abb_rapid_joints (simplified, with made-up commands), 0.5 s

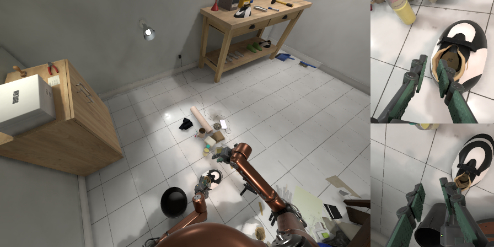R joints 18 38 0 128 46 -93 73, 582 -317 386, 22 26 -94, -64 -69 -34, 32. L joints 34 1 -69 69 -28 -43 19, 498 -215 169, 49 -42 -76, -87 -32 -38, 22. Torso joints 29. Head -17 57. Camera 395 -21 1281, 51 -16 -84, -30 -95 0
T_ROB_R: MoveAbsJ [18.3,38.3,-0.4,127.8,46.4,-92.9,72.7], v10, fine, tool0;
T_ROB_R: g_MoveTo 31.6;
T_ROB_L: MoveAbsJ [34.0,1.1,-69.3,69.4,-27.6,-43.2,18.8], v10, fine, tool0;
T_ROB_L: g_MoveTo 22.2;
Set_torso [28.7];
Set_head [-17.3,57.4];

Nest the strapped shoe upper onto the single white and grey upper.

T_ROB_R: MoveAbsJ [18.3,38.4,-0.4,127.8,46.4,-92.9,72.7], v10, fine, tool0;
T_ROB_L: MoveAbsJ [28.4,11.0,-71.1,94.3,-24.9,-56.1,12.0], v200, fine, tool0;
T_ROB_L: g_MoveTo 46.4;
Set_head [-17.1,57.4];
